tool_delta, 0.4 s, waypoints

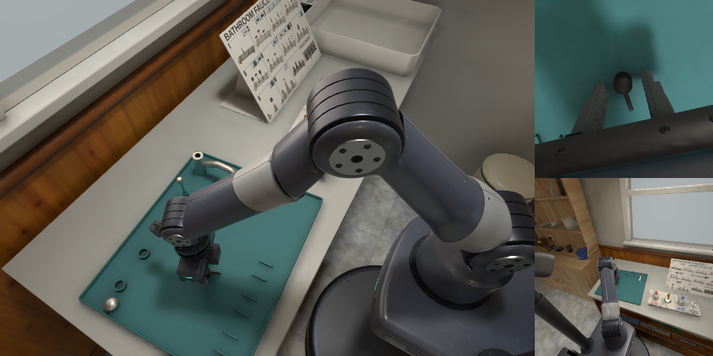R -153 719 273, 0 100 -1, 11 1 99, 41. Base. Camera 749, -1 81 59, 100 2 0

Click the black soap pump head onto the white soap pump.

R500500509500500500500 B500500500
